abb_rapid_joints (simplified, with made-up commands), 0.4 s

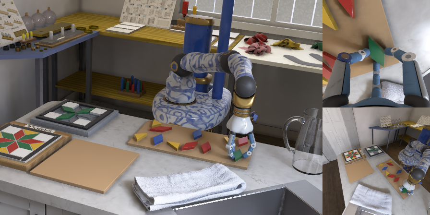R joints -59 70 -68 49 61 88 -23, 558 373 30, 0 0 -100, 79 61 0, 38, tips 0 -25 147, 26 16 147, -21 13 147. Torso joints 523. Base. Camera 2135 602 789, -88 -29 -36, -34 94 7
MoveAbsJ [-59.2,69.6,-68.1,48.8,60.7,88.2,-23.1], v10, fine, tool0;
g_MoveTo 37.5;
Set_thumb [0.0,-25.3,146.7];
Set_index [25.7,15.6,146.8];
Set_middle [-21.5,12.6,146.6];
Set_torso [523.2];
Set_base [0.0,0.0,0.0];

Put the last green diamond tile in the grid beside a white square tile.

MoveAbsJ [-59.2,66.2,-68.8,50.4,58.8,90.3,-22.7], v100, fine, tool0;
g_MoveTo 22.5;
Set_thumb [0.0,-20.8,145.1];
Set_index [19.3,11.3,144.6];
Set_middle [-17.4,10.3,144.9];
